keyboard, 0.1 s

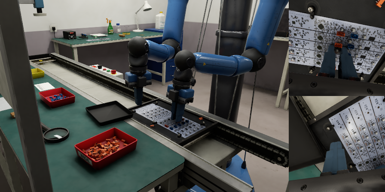R -24 374 886, 0 100 0, 92 0 39, 0. L 125 414 819, -9 99 -7, 65 0 -76, 13. Base. Camera 1215, 0 37 93, 100 0 0

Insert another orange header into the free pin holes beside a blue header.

L> f1 x13
